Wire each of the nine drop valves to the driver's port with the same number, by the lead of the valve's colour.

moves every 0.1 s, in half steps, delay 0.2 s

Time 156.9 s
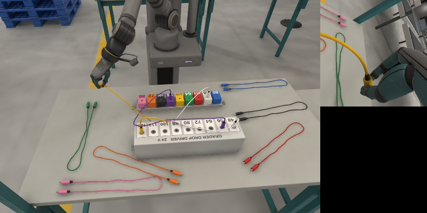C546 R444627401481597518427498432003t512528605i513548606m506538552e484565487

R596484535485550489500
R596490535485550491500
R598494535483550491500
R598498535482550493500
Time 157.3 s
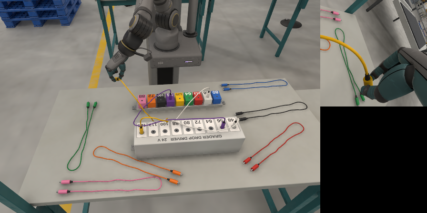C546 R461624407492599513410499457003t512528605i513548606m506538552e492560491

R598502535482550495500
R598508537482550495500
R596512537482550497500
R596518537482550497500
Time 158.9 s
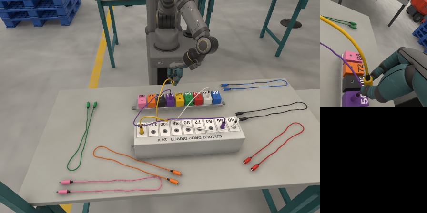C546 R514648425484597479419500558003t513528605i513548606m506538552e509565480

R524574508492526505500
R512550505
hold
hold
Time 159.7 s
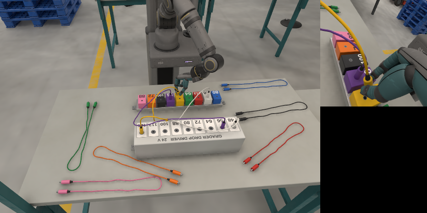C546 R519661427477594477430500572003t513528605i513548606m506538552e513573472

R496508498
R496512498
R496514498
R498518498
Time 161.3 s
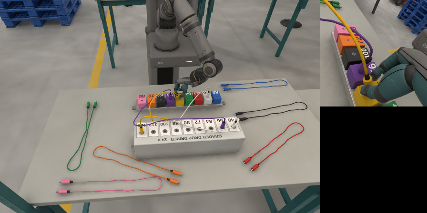C546 R519667426477595477430500572003t513528604i513549606m506538552e514576470

R511498513504500494500
R513498515506500494500
R513500515
R511500511504500496500
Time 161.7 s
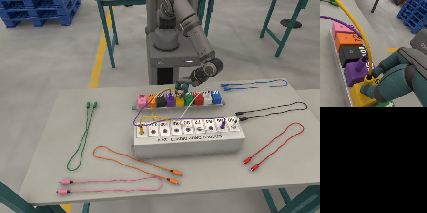C546 R521667428479595479430500572003t514529604i515549606m506538552e514575470

hold
R502498500
R498498498
R496498494
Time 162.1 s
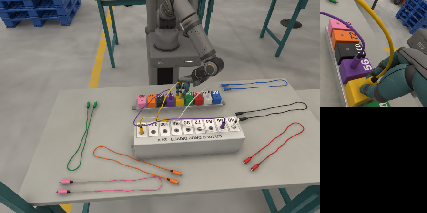C546 R522667429480596481430500572002t514529604i515549606m506538552e514575470

R494498494
R494498494
R496502496
R498504500
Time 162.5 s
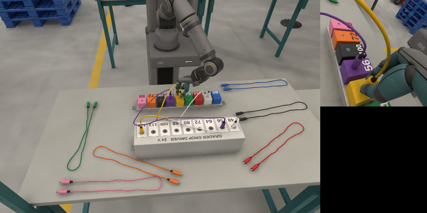C546 R521666429480596481430500572002t514529604i515549606m506538552e513575470

R500506500
R502506502
hold
hold
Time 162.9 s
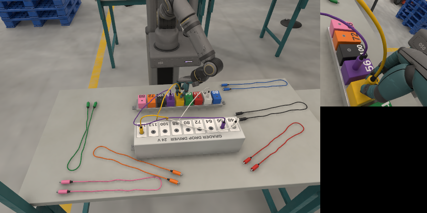C546 R521667428480596481430500572002t514529604i515549606m506538552e513575470

R500506500
hold
hold
R500508500t501522491i504475488m500500501
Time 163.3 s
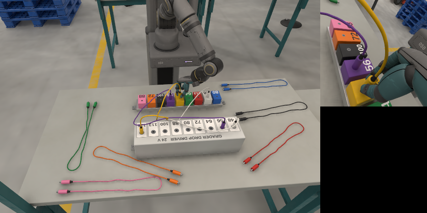C546 R521667428480596481430500572002t514529604i515549606m506538552e513575470

R500510500t502527488i505470484
R502514500t502528487i505470483
R502516498
R502518498i506471484
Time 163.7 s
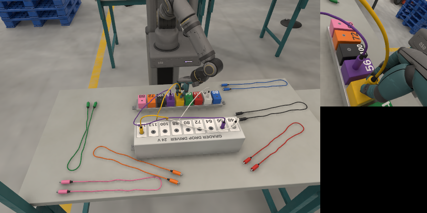C546 R521667428480596481430500572002t514529604i513548606m506538553e513576470

R502518498
R502516498
R502516500
R502516500
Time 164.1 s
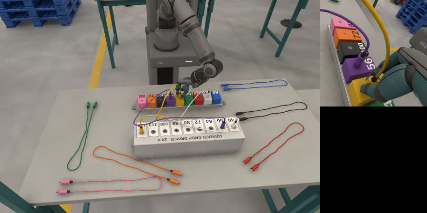C546 R521668428480596481430500572001t514529604i514548606m506538553e514576469

R502516500
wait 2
R502506500t500515495i502484494
R502498500t499500500i500499500
R502496500t500499500i501501500
R502494500t500498500i500501500
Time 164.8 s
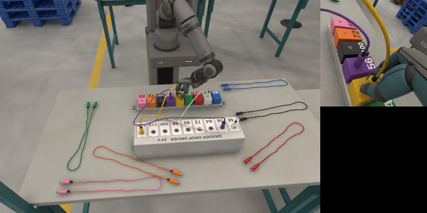C546 R521669428480596481430500572002t515529604i513548606m506538553e514577469

R504480502i500501499
R508460507t500501500i500498500
R509424511t500495500i500504499m500500501
R511390511t499493500i500507499m500499504
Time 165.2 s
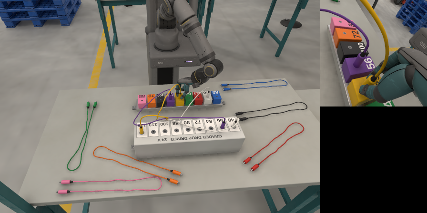C546 R522667428480596481430500572006t515527604i513552606m506538553e514575470

R507366509t498494500i499508498m500498506
R504358506i499504500m500499503
R502374502m499500505
R498398502
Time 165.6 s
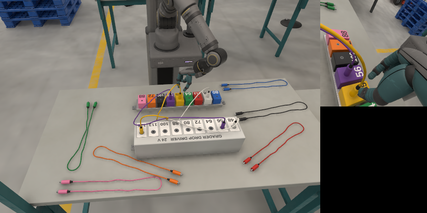C546 R523651430481596481430500572014t514521604i513558605m506536558e513567478

R498436500m500500502
R498466500m500500502
hold
hold
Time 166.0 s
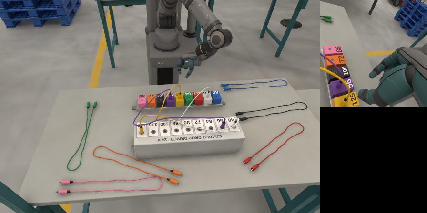C546 R524636430481596481430500572015t513521604i512559606m505536561e512563482

hold
hold
B504500500
B516500500
B531500500
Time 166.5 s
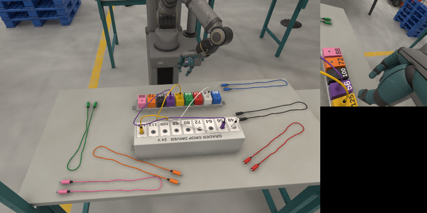C546 R524635430480596481430500572015t513521604i512559606m505536562e512563482

B539499499
B535499499
B521500500
hold
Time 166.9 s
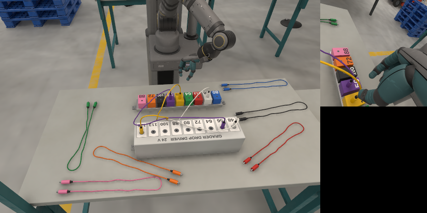C546 R524635417480596481431500572015t513521604i512559606m505536562e513563469

hold
hold
R498500498
hold
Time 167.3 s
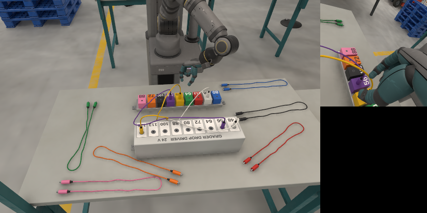C546 R524635415480596481430500572015t513521604i512559606m505536562e513563467

hold
hold
R503498492500490500500t500504500i500495500
R505498484502480498500t500505500i501494500
R510498475504468498500i501494500
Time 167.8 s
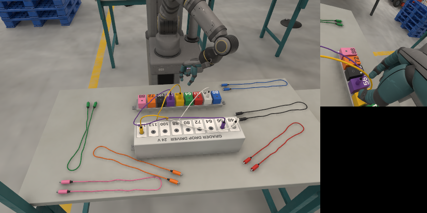C546 R524635415480596481430500572014t513521604i512559606m505536562e513563467

R512498469504460498500t500504500i501494500
R515498463504454498500t499504500i500494500
R517496461504450498500t500504500i500494500
R517496461506448496500t500504500
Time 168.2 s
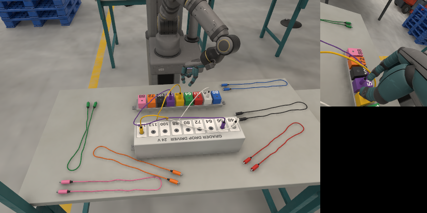C546 R526635411484597480420499560005t513526604i514551606m505536562e514564467

R517496461506448498500t500501500
R517498461506448498500t500507498i501492497m500500499
R517498461506448498500t500503500i500500499m500500501
R517498459506448498500i500502500
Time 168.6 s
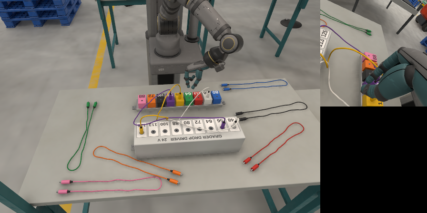C546 R529634405491597480407499536000t513530604i514546606m505536562e514564466

R517496459506450500500t500500501m500500501
R515496459504450500500
R517496459504450500500
R517496461504448500500
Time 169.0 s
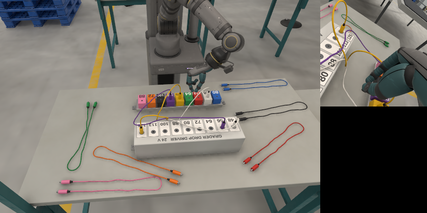C546 R532634399497598481400498509000t513532605i514546605m505536563e514564466

R517496461504448502500
R517496461504448502500
R517496459506448502500
R517496459506450502500
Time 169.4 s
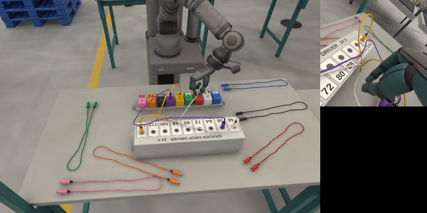C546 R535634393501599483402498482000t513532605i514547605m505536563e513564466

R519498459506450502500
R519496459504450502500
R519496459504448504500
R517496459502448504500
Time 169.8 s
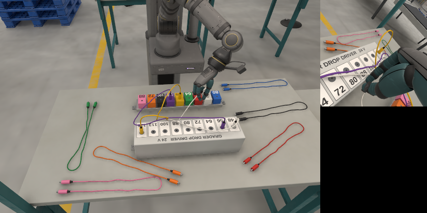C546 R538633387503599487409497459000t513532605i514547605m505536563e512564465

R517498459502448504500
R517498459502450504500
R517496459504450504500
R517496459504450504500
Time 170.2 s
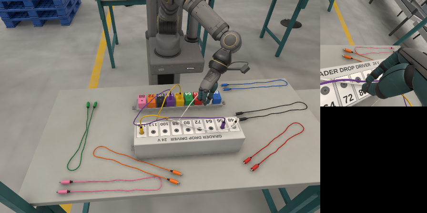C546 R541633381504599490424496436000t513532605i514547605m505536563e511565465

R519496461502448504500
R519496461502448504500
R519496461500448504500
R519496459500450504500
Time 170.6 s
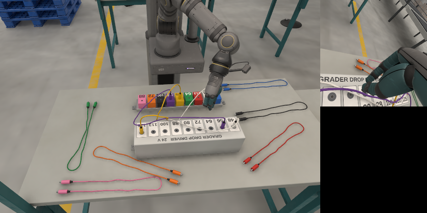C546 R544633374504600493447496416000t513532605i514547605m505536563e508567462

R517498459500450504500
R517500459500450506500
R517504461500450506500
R516510465500450506500
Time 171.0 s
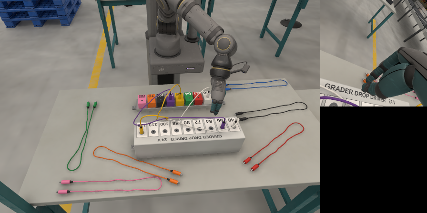C546 R547632368503600495471496404000t513532605i514547605m505536563e506570459

R514520469500450504500
R510532477500460504500
R507540482498472502500
R505534490
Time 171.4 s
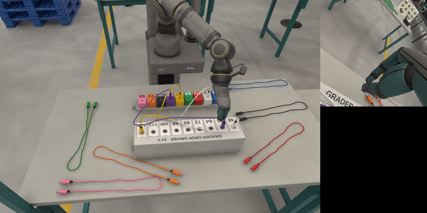C546 R549634363501600495498495400000t513532605i514547605m505536563e503575455

hold
hold
hold
hold
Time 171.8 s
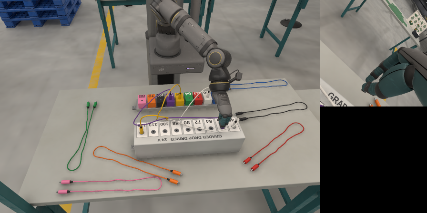C546 R550639361500600495507495400000t513532605i514547605m505536563e503577454

hold
hold
hold
R496498500
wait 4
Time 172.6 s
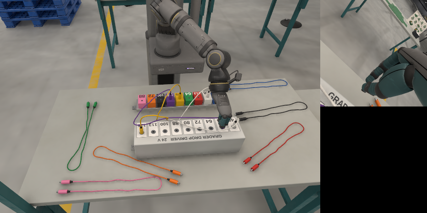C546 R550639361500600494507494400000t513532605i514547605m505536563e502577454

R500520502
R500542502
R500562502
R500570500
R498566500
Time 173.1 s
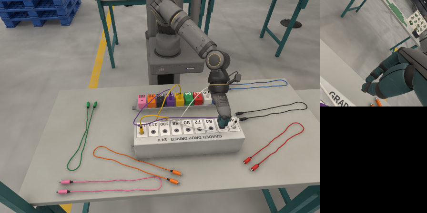C546 R550642361500600494507494400000t513532605i514547605m505536563e503578453

R498558500
R498552500
R500546504
R499534516
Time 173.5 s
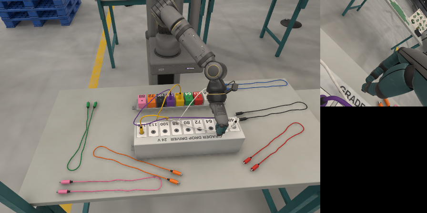C546 R550653361500600495507495400000t513532605i514547605m505536563e504581451

R498520530
R495506542
R495500548
R496498552
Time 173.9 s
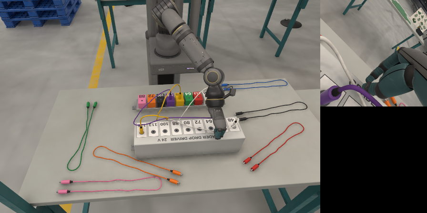C546 R550658363501600494507494400000t513532605i514547605m505536563e504581451

R496500552
R494500552
R494500552
R494498552
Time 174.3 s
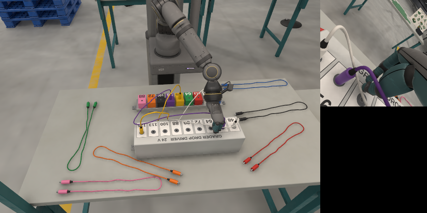C546 R550658372501600494507494400000t513533605i514547605m505536563e503574456

R494498552
R496500552t500499499
R496500552502500500500
R496500552
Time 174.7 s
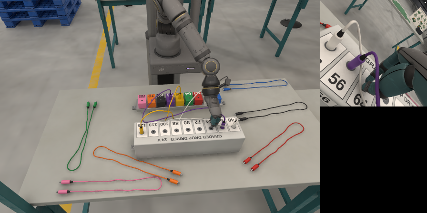C546 R549658378501600494507494400000t513533605i514547605m505536563e504570459

R497494548t499498500
R498474528
R500452506t500500501
R499432492
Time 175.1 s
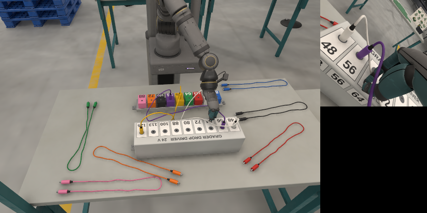C546 R549658386501600495507495400000t513532604i514547605m505536563e504566464

R499422488
R499420490
R501422492
R500442496
